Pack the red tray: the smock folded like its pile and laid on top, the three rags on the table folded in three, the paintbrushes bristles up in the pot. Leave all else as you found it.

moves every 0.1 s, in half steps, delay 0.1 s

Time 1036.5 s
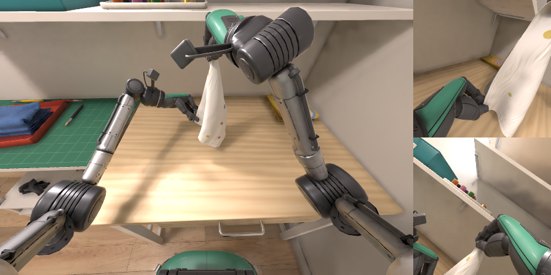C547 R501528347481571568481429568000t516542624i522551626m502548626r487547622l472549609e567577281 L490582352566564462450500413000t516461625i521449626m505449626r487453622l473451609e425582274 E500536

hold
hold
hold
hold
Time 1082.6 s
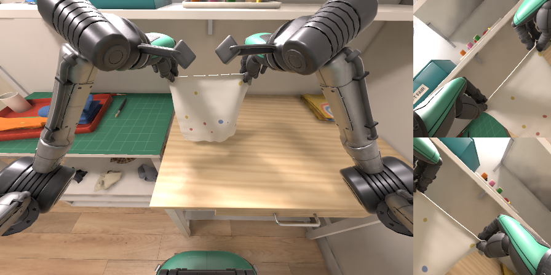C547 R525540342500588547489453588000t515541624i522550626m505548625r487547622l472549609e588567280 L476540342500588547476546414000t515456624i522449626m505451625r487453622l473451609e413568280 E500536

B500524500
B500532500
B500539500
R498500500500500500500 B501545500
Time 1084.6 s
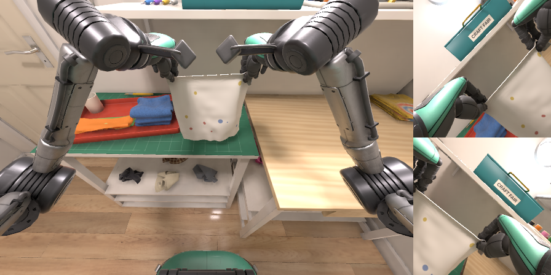C547 R525540342500588547489453588000t515541624i522550626m505548625r487547622l472549609e586567279 L476540342500588547476546414000t515456624i522449626m505451625r487453622l473451609e412567279 E500536

B501516500
B500507500
B501505501
B502511503
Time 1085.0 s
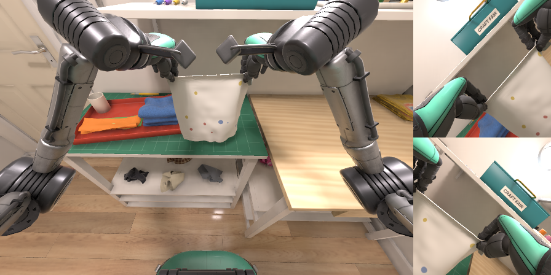C547 R526540342500588547489453588000t515541624i522550626m505548625r487547622l472549609e588567280 L476540342500588547476546414000t515456624i522449626m505451625r487453622l473451609e414567279 E500536

B505522505
B507532507
B509542509
B510549510
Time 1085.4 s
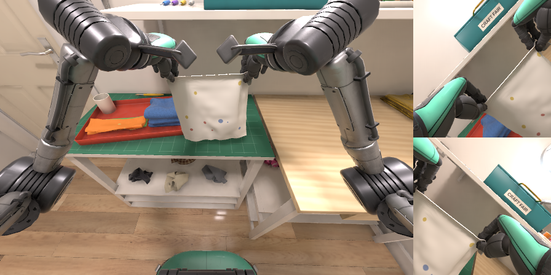C547 R525540342500588547489453588000t515541624i522550626m505548625r487547622l472549609e584567281 L476540342499588547476546414000t515456624i522449626m505451625r487453622l473451609e410567280 E500536

B511556511
B512561512
B513565514
B514568515
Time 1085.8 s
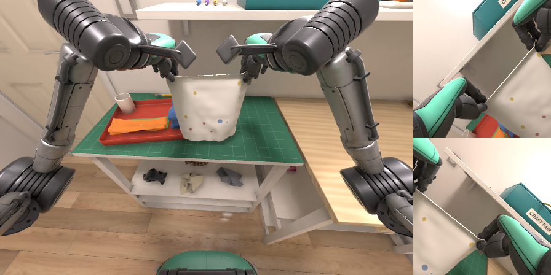C547 R525540342500588547489453588000t515541624i522550626m505548625r487547622l472549609e587567280 L476540342499588547476546414000t515456624i522449626m505451625r487453622l473451609e412567280 E500536

B514569515
B514569514
B513566514
B513563513
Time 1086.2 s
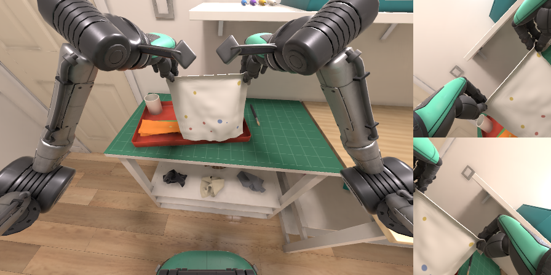C547 R525540342500588547489453588000t515541624i522550626m505548625r487547622l472549609e588567279 L476540342500588547476546414000t515456624i522448626m505451625r487453622l473451609e413567279 E500536

B512558512
B511552511
B509545510
B508536508
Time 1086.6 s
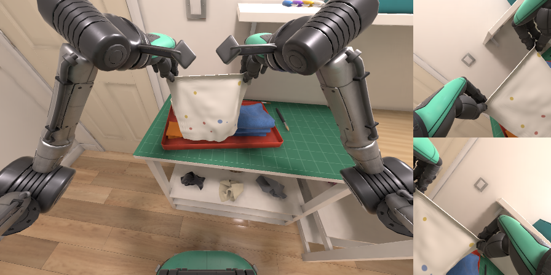C547 R525540342500588547489453588000t514541624i522550626m505548625r487547622l472549609e588567279 L476540342500588547476546414000t515455624i522448626m505451625r487453622l473451609e413567279 E500536

B506527505
B503517503
hold
hold
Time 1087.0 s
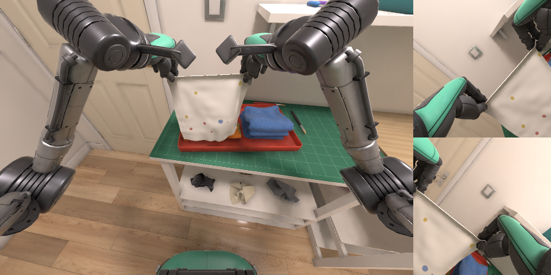C547 R525540342500588547489453588000t514541624i522550626m505548625r487547622l472549609e588567279 L476540342500588547476546414000t515455624i522448626m505451625r487453622l473451609e414567279 E500536

hold
hold
hold
hold
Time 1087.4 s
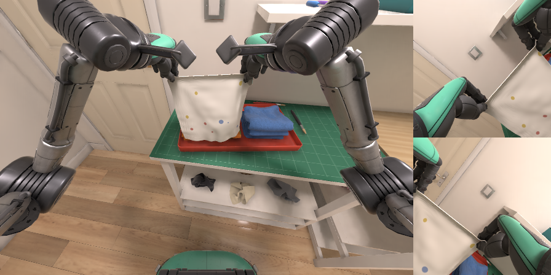C547 R525540342500588547489453588000t514541624i522550626m505548625r487547622l472549609e587567280 L476540342500588547476546414000t515455624i522448626m505451625r487453622l473451609e412567280 E500536

hold
hold
hold
hold
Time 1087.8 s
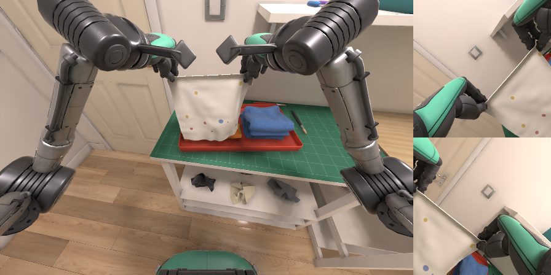C547 R525540342500588547489453588000t514541624i522550626m505548625r487547622l472549609e587567280 L476540342500588547476546414000t515455624i522448626m505451625r487453622l473451609e413567279 E500536

hold
hold
hold
hold
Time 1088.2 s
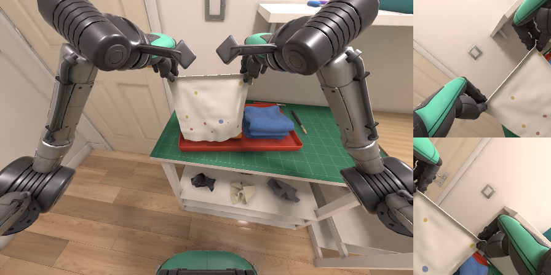C547 R525540342500588547489453588000t514541624i522550626m505548625r487547622l472549609e587567280 L476540342500588547476546414000t515455624i522448626m505451625r487453622l473451609e413567279 E500536

hold
hold
hold
hold
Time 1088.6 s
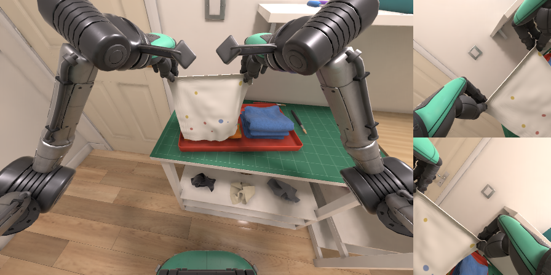C547 R525540342500588547489453588000t514541624i522550626m505548625r487547622l472549609e587567280 L476540342500588547476546414000t515455624i522448626m505451625r487453622l473451609e413567279 E500536

hold
hold
hold
hold
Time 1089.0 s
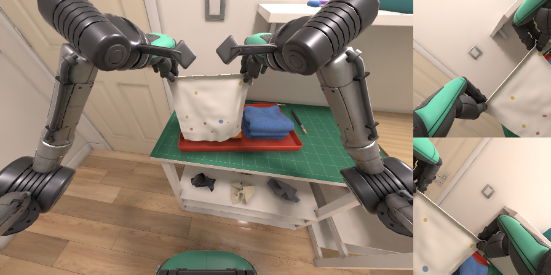C547 R525540342500588547489453588000t514541624i522550626m505548625r487547622l472549609e587567280 L476540342500588547476546414000t515455624i522448626m505451625r487453622l473451609e413567279 E500536

hold
hold
hold
R500500498 L500500498
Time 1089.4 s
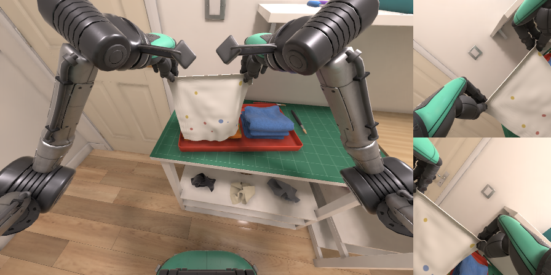C547 R525540342500588547489453588000t514541624i522550626m505548625r487547622l472549609e587567280 L476540342500588547476546414000t515455624i522448626m505451625r487453622l473451609e413567279 E500536

R497508490 L497508490
R495516482500498500500 L495516482
R495520478500498498500 L495520480500498498500
R495520480 L495520482
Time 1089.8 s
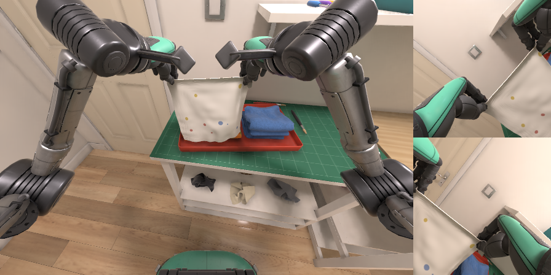C547 R525542340500588547489453588000t514541624i522550626m505548625r487547622l472549609e588569278 L476542340500588547476546414000t515455624i522448626m505451625r487453622l473451609e411570277 E500536

R497522486 L495522488
R498524494498498500500 L498524492
R498524500 L500526500
R500524506 L500524506
